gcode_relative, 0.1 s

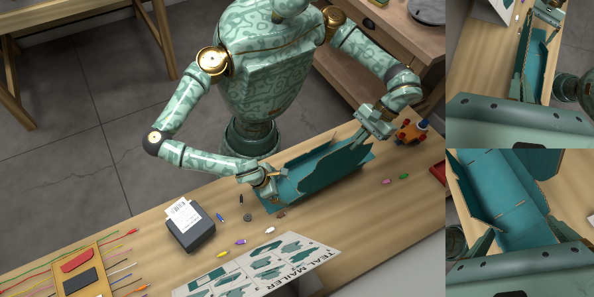R 472 -174 39, 16 58 -80, 96 -28 -1, 110. L 511 34 221, 5 -51 -86, -100 -3 -4, 2. Base. Camera 814 -539 1027, -49 22 -84, 44 90 -2

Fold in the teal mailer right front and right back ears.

T1 G91 G1 X-0.3 Y1.9 Z-0.2 A0.2 B-0.3 C3.6 S110.0
T2 G91 G1 X0.0 Y0.0 Z0.0 A0.0 B0.0 C0.0 S0.0
